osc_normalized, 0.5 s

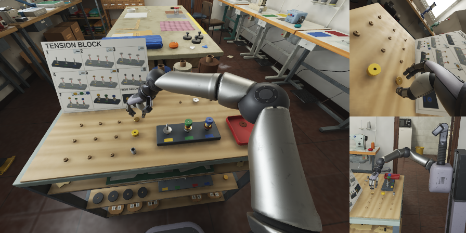R 542 96 60, 0 1 -100, 41 91 1, 32, tips 13 17 104, 20 62 105, 6 62 105, -9 34 56. Base. Head -7 47. Camera 131 -10 472, 68 -8 -73, -12 -99 0

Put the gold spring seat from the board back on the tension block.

[0.031, 0.043, -0.074, 0.000, 0.000, 0.000, 0.20, 0.000, 0.000, 0.000, 0.000, 0.000, 0.000, 0.000, 0.000, 0.000, 0.000, 0.000, 0.000, 0.000, 0.000, 0.000, 0.000, 0.000]
